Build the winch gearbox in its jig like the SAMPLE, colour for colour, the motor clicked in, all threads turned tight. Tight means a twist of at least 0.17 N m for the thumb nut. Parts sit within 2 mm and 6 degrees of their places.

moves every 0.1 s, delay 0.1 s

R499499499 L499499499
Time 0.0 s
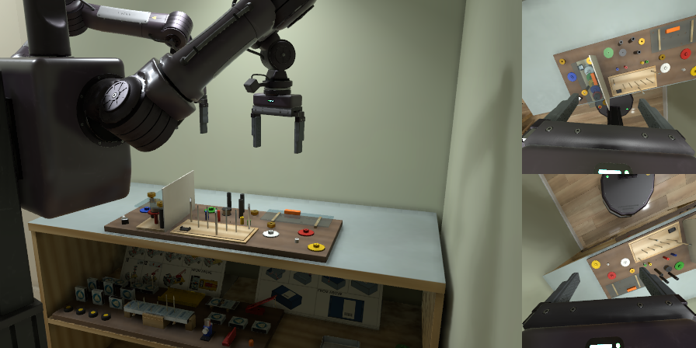C515 R509558509500600500421500561110e507479434 L448556566500600500579500439110e373476553

L494501503
L486504508
L476508515
L466512522
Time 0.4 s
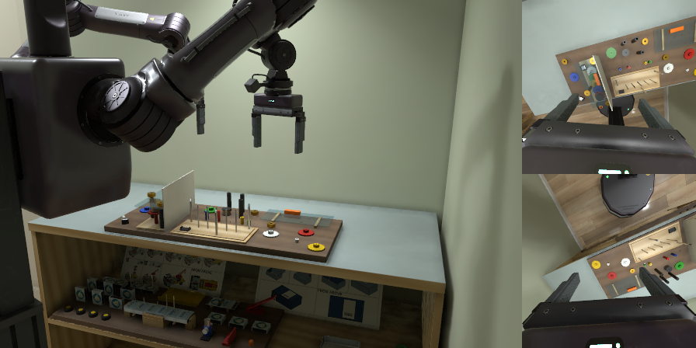C515 R510558509500600500421500561110e507479434 L444557569500600500579500439110e371477554

L459514528e470508509
L456515529e468508507
L456515529e469510507
L456515529e471511506
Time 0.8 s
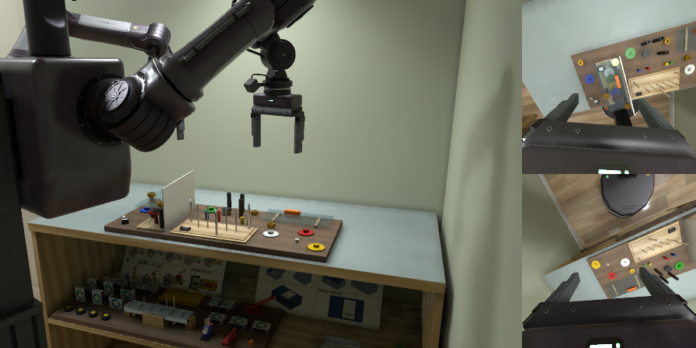C515 R509558509500600500421500561110e507480434 L426564581500600500579499439110e357480558

R499500499 L456515529e473511504
L456515529e475512503
L457515529e477512502
L457515529e480512501
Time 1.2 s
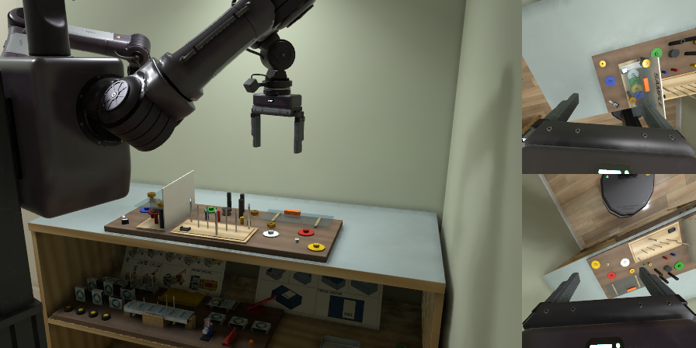C515 R509558509500600500421500561110e507479434 L407571594500600499579499439110e343486559

L458515528
L460514526
L468511521
L477507515
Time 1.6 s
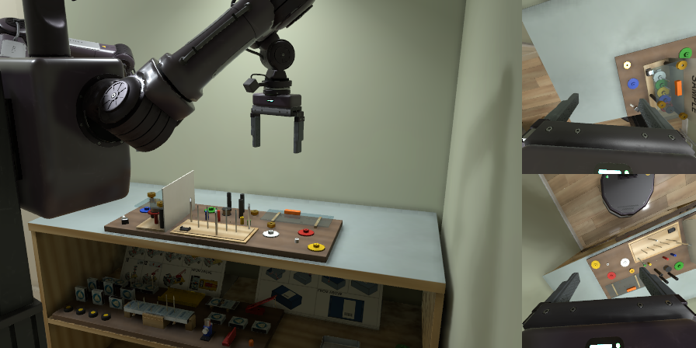C515 R509558509500600500421500561110e507480434 L389578607500600499579499439110e334492560

L487504507
hold
hold
L501498498
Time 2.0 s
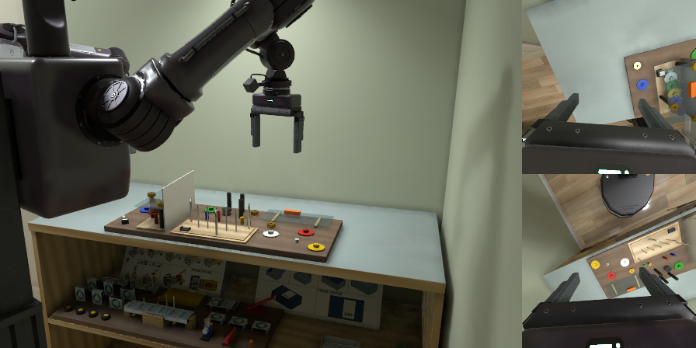C515 R509558509500600500421500561110e507480434 L384580610500600500579500439110e331495560

hold
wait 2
L500498497
hold
hold
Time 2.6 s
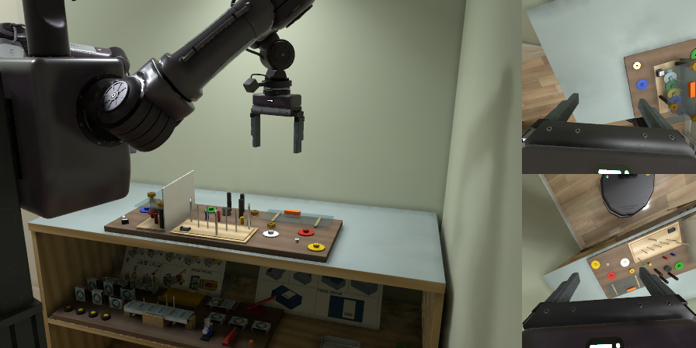C515 R509558509500600500421500561110e507480434 L385579610500600500579500439110e331495560

hold
R500497499 L499496499
R500491499e500491503 L499490499e502494502
R500482498e500483503 L500482498e502485502
R500476498e499478503 L500476498e503479501
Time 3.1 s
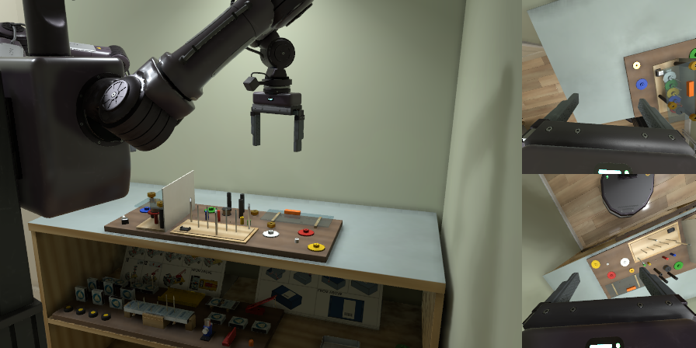C515 R509556510500600500421500561110e507478435 L384577610500600500579500439110e330494560

R500476498e499479503 L500475498e503478501
R500477498e499479503 L500476498e503478501
R500479499e500480503 L500479499e503479501
R500480499e500480503 L500480499e503479501
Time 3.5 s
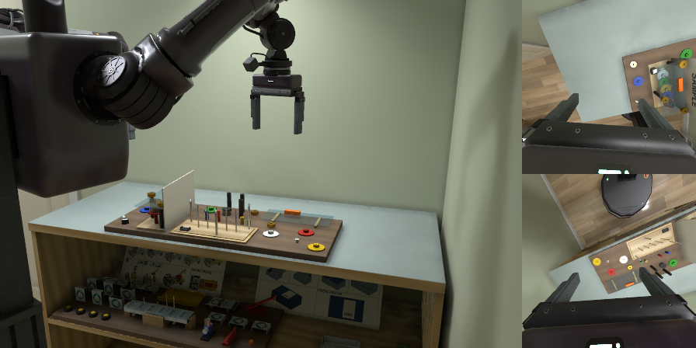C515 R509545509500600500421500561110e507466434 L384566610500600500579500439110e330482560

R500482499e501481503 L500481499e503480501
R500487498e502483503 L500486498e503482502
R500494498 Le503490502
hold
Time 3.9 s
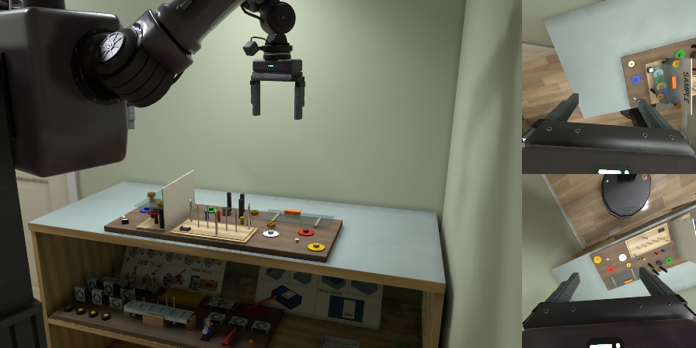C515 R509538510500600500421500561110e507459435 L385559610500600500579500439110e330475560

hold
hold
hold
B500501502
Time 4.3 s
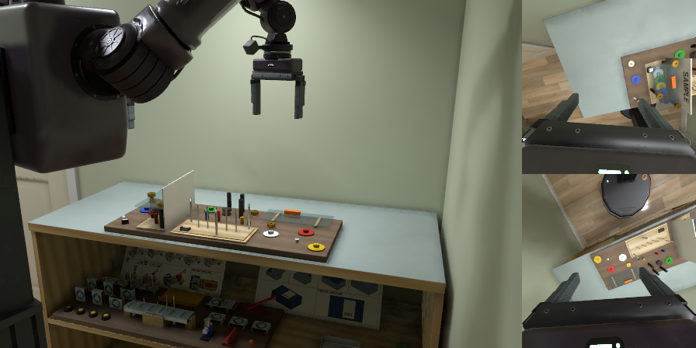C515 R509538510500600500421500561110e507459435 L385560610500600500579500439110e330476560

L499498498 B500508511
B499520526
B497532543
B496542556
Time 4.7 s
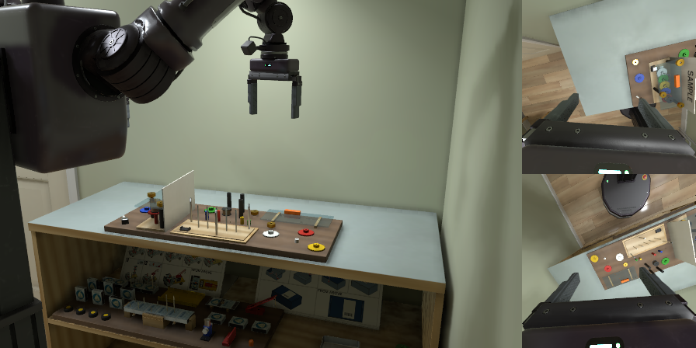C515 R503539517499600500418499557110e501459447 L373558611499600500582501443110e316476559

B496548563
B496548564
B496544559
B497537549
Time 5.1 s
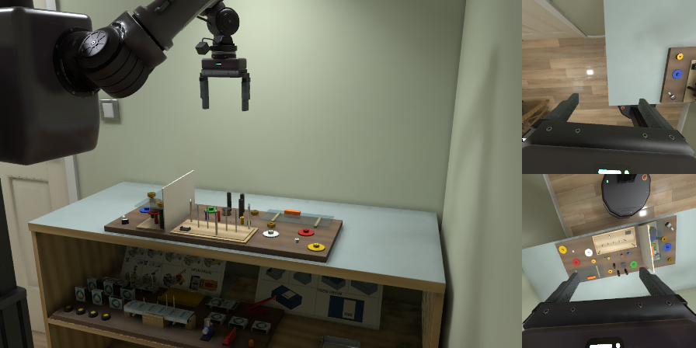C515 R471538546500600499409501542110e487459472 L327560616500600499591499458110e287476555

B498526535
B498513519
hold
hold
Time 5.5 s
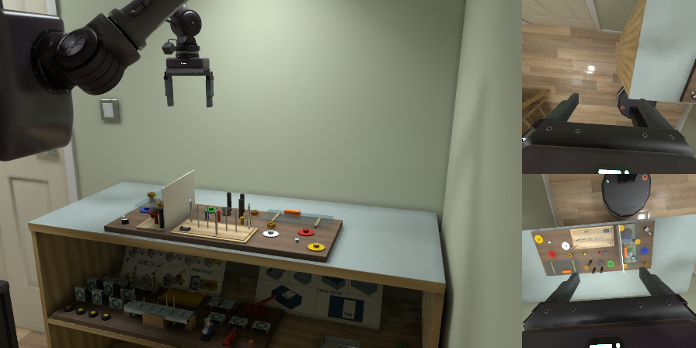C515 R450538560501600500405501532110e474460488 L299559613500600500595499469110e265475549

L502499499
hold
hold
hold
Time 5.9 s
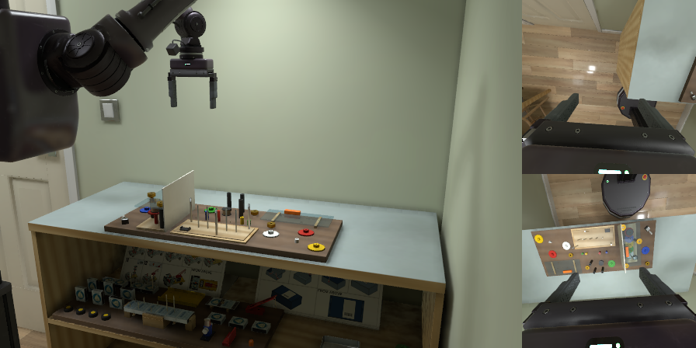C515 R453538560500600500405500532110e474459488 L302559613500600500595500468110e266476549

hold
hold
hold
hold
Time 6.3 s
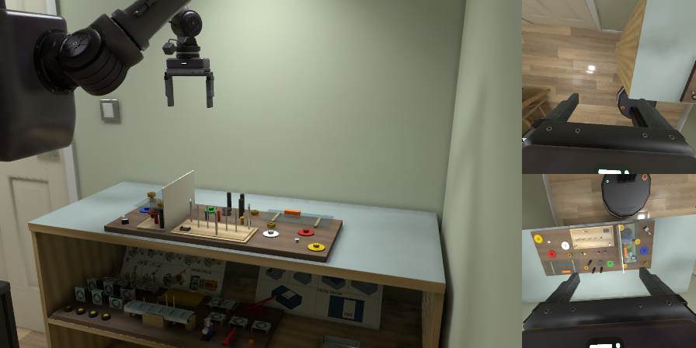C515 R451538560500600500405500532110e474459488 L300559613500600500595500468110e265476549

hold
R502498499
R506496498501501499500
R511495498502502499500
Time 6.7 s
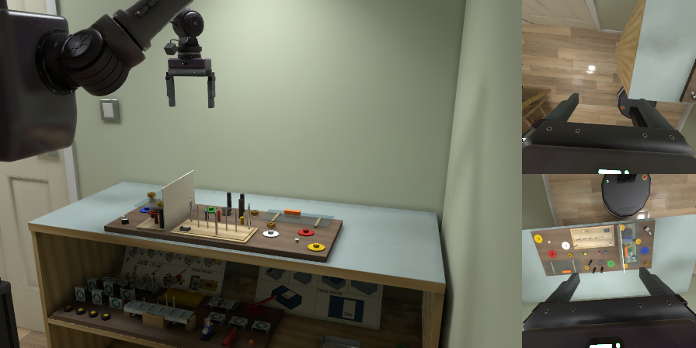C515 R452538560500600500405500532110e474459488 L301559613500600500595500468110e266476549

R516494498503502499500e500497493
R521492497504502498500e500496490
R525490496504503498500e501496487
R529489495505504498500e502497486
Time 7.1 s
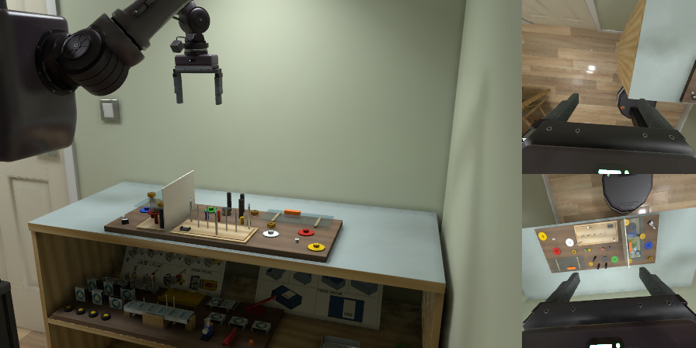C515 R458535560502600504406501535110e475458484 L300559613500600500595500468110e266476549

R532488494505504497500e502497483
R536487491505503497500e502498481
R540487488505503497500e502498479
R542487484505503497500e503499477
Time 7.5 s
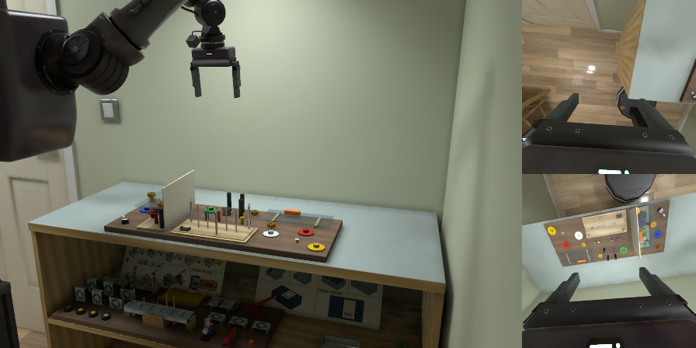C515 R472530558506599511408501540110e476457475 L300559613500600500595500468110e266476549

R544488480505503497500e503501476
R546490476504502497500e502503475
R547493472503501497500e502505475
R546496469503501497500e503507474
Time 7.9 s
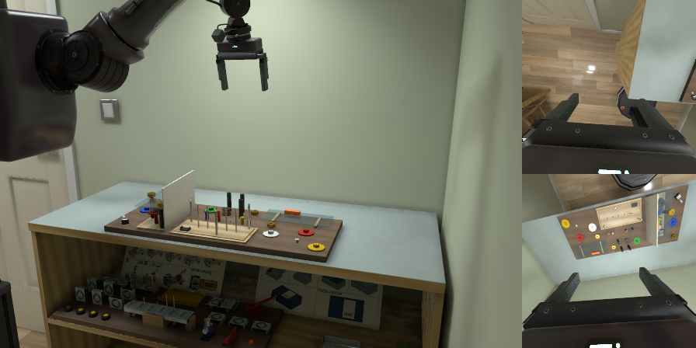C515 R492525550510598518410502543110e478458462 L301559613500600500595500468110e266476549

R544500466503500497500e503509473
R542505463502499498500e503511473
R539510461502498499500e504514475
R535514462501497500500e504517476
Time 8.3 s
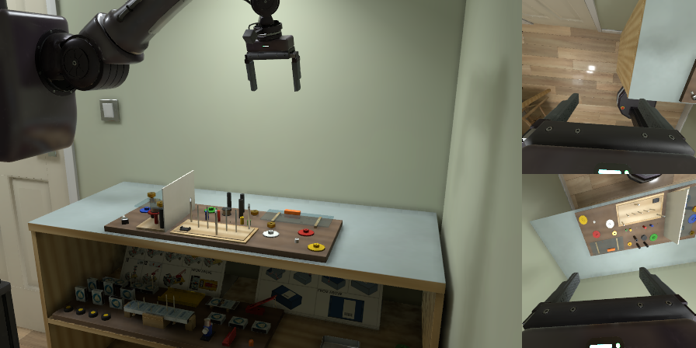C515 R512525536513597522410502543110e480463449 L301559613500600500595500468110e266476549

R530520463501496500500e505520478
R525526465501495501500e505522479
R519530468501493501500e506524483
R514534472500491502500e506526486
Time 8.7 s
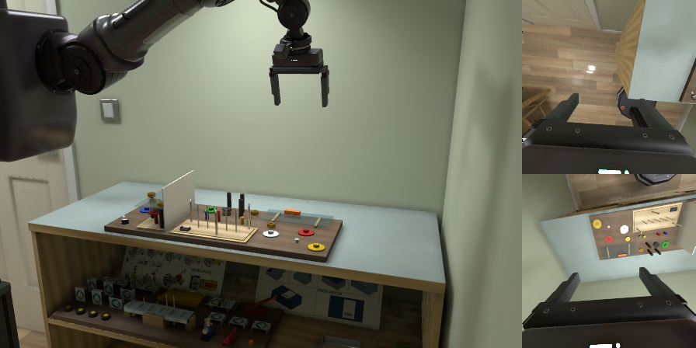C515 R526534520510596526407500537110e482472437 L301559613500600500595500468110e266476549

R509537477500490502500e507527490
R504540483500488502500e508529493
R499541488500486502500e509530497
R495541493500485502500e509531500
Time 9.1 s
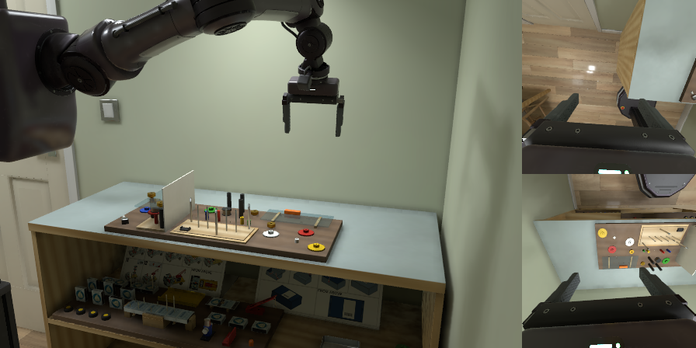C515 R531551510503596528402497522110e484484431 L301559613500600500595500468110e266476549

R491540498500484501500e509528505
R488539502499482501500e509526508
R487536505499481501500e509523510 L498500499
R486533508500480500500e509522513
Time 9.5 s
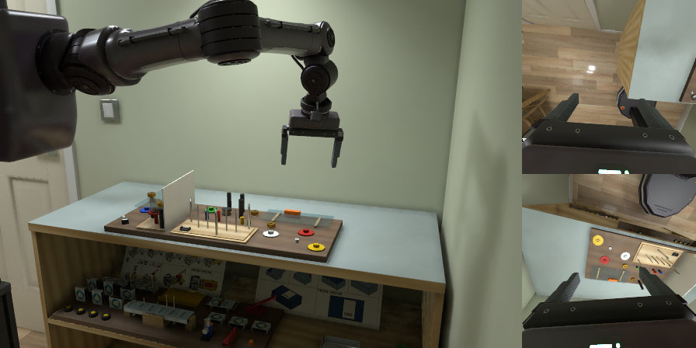C515 R528569509493596527400494496110e487496432 L301559613500600500595500468110e266476549

R486529510500480499500e509521515
R487526511499479498500e509516517
R488523511499479497500e508511519
R489520511499479497500e507509520
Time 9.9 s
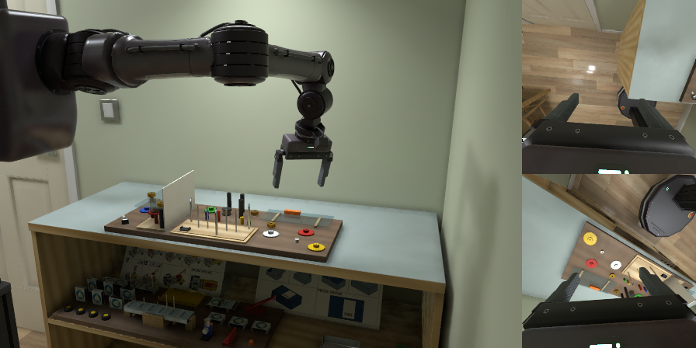C515 R522583514486596522406495465110e491504438 L301559613500600500595500468110e266476549

R491515511499480496500
R492512509498480496500
R495510508498481496500
R498507507498482495500e504500519 Le503500502
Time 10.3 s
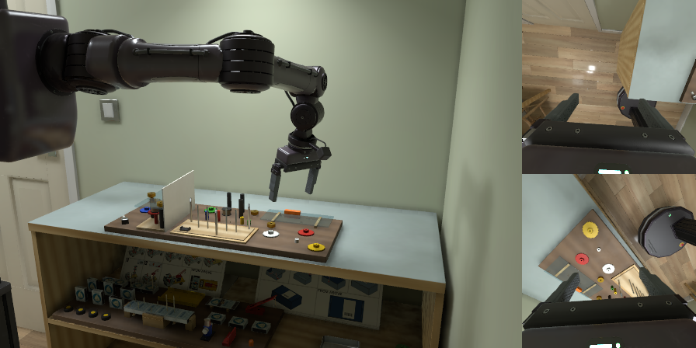C515 R519591519485598515422498437110e493508445 L301559613500600500595500468110e266476549

R500504506498483495500e504496516
R503501506498482494500e504495518
R504501504497484494500e503494517 Le503499502
R504501501497487495500e502495514
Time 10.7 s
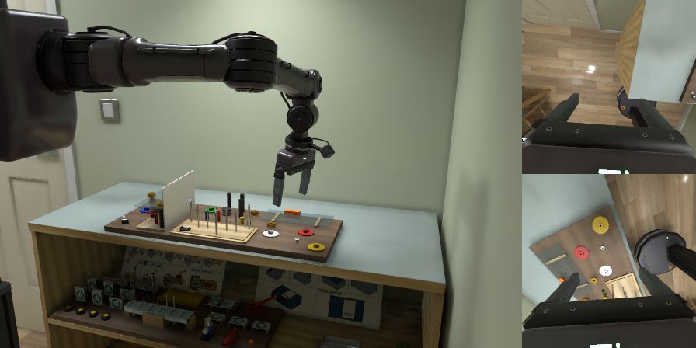C515 R519593522489599509441501419110e495507452 L301559613500600500595500468110e266475549

R505497502498488495500e501494511
R505498500497490496500e501493511
R505496501498491496500e501494511
R505496500498492496500e500495510
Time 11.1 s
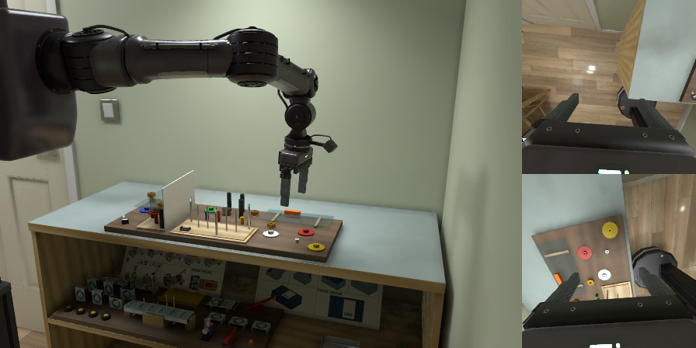C515 R521593523495600503457501409110e495504456 L301559613500600500595500468110e266475549

R504497499498494497500e501496507
R503497499499496498500e500496506
R502498499499497499500
R501498500500498499500
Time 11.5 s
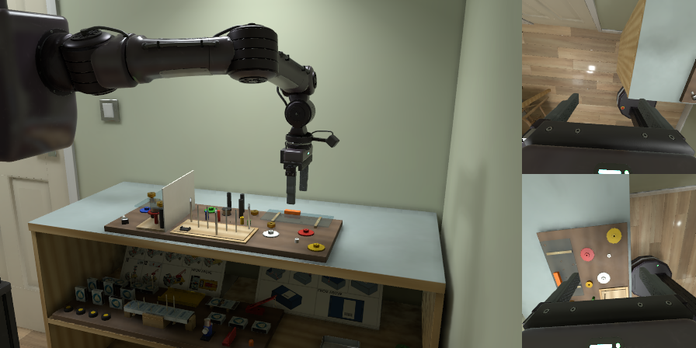C515 R524592523499600500467500406110e495503458 L301559613500600500595500468110e266476549

hold
hold
hold
hold
R498498498
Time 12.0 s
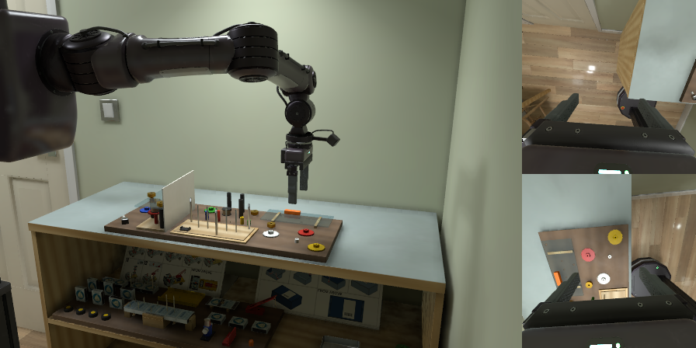C515 R524592523500600500468500405110e495503458 L301559613500600500595500468110e266476549

hold
hold
R499499499
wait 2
R499497499500496500500
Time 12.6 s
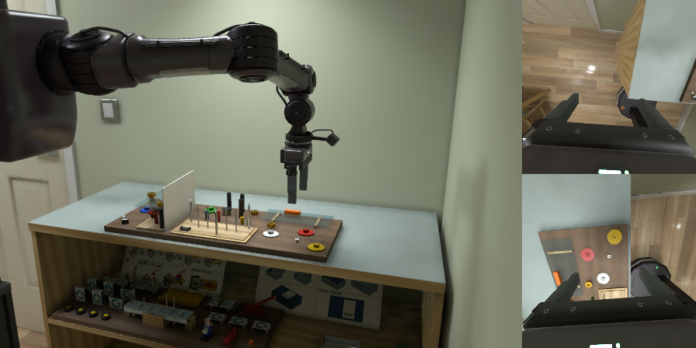C515 R524592523500600500468500405110e495503458 L301559613500600500595500468110e266476549

R499498499500491500500
R499512499500490500500
R499529498500490500500
R499538498500493500500
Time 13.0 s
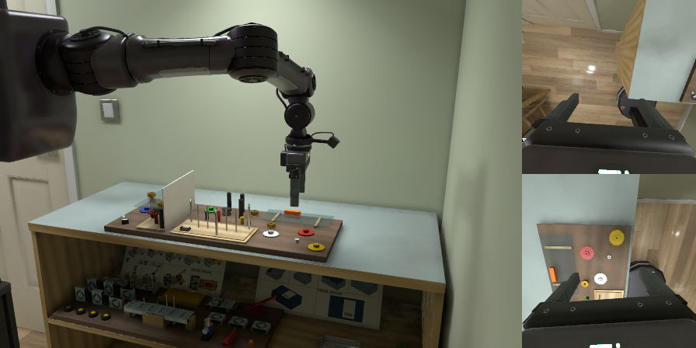C515 R524596523500600500480500402110e495503458 L301559613500600500595500468110e266476549

R499541499500497499500e502511515
R499536499e501513513
R499529498500500500460
R499520499501500500460
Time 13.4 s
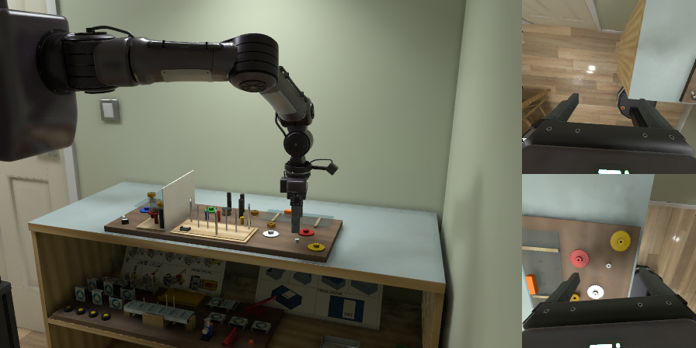C515 R524614523500600499485499401110e496508464 L301559613500600500595500468110e266475549

R499513499501500500460
R499506499
R499500499500500500460
R499498499500500500460
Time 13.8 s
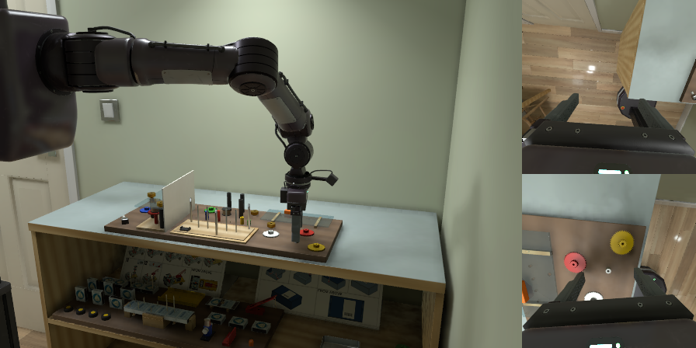C515 R524618523500600500485500401083e496509466 L301559613500600500595500468110e266475549

R499499499500500499460
R499499499500500499460
R499499499500500500460
hold
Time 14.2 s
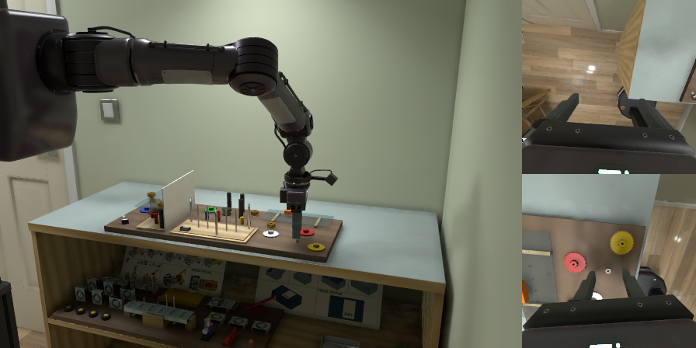C515 R524618523500600500485500401042e496509465 L301559613500600500595500468110e266475549

hold
hold
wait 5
R500505500
R500511501
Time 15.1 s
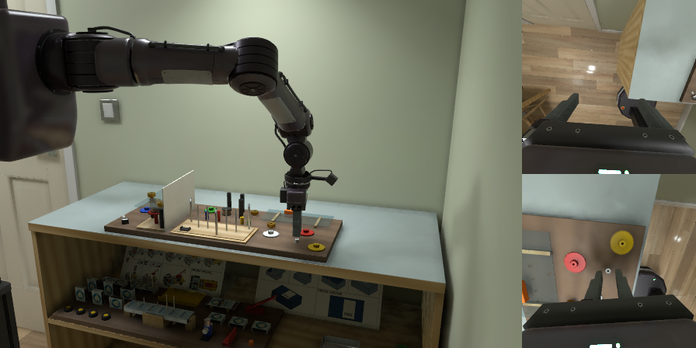C515 R524618523500600500485500401023e496509466 L301559613500600500595500468110e266475549

R499513501
R499511500
R499506499501500500500
hold
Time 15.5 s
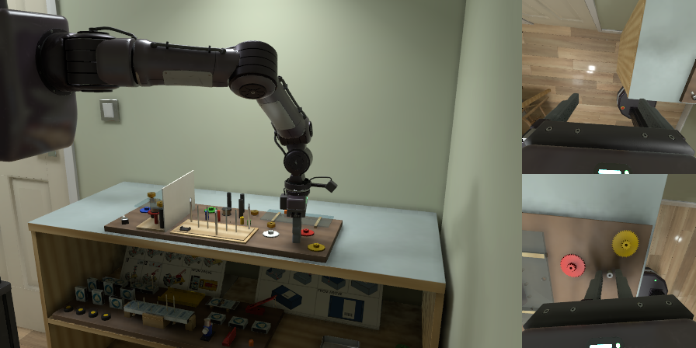C515 R524624523500600499485499401023e496511469 L301559613500600500595500468110e266475549

R499499498
R499499499500500500477
hold
hold
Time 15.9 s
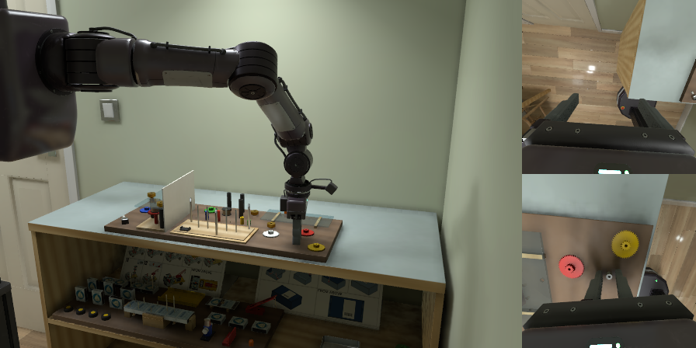C515 R524624523500600500485500401023e496511469 L301559613500600500595500468110e266475549

hold
hold
hold
hold
